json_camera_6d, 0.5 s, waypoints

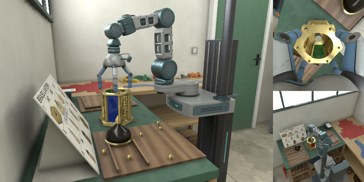R -108 -29 976, 1 97 23, -99 4 -12, 127, tips 0 -74 158, 74 0 159, 0 72 158, -72 0 159. Base. Camera 394, -1 -97 -24
{"arm": {"position": [-0.108, -0.029, 0.976], "rotation": [0.129, 0.232, -0.964, -0.992, 0.039, -0.124], "gripper": 0.127, "thumb": [0.000, -0.074, 0.158], "index": [0.074, 0.000, 0.159], "middle": [0.000, 0.072, 0.158], "ring": [-0.072, 0.000, 0.159]}, "base": [0.000, 0.000, 0.000]}

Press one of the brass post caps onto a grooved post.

{"arm": {"position": [-0.088, -0.038, 0.939], "rotation": [0.129, 0.232, -0.964, -0.992, 0.039, -0.124], "gripper": 0.089, "thumb": [0.000, -0.054, 0.158], "index": [0.055, 0.000, 0.158], "middle": [0.000, 0.051, 0.158], "ring": [-0.053, 0.000, 0.158]}, "base": [0.000, 0.000, 0.000]}
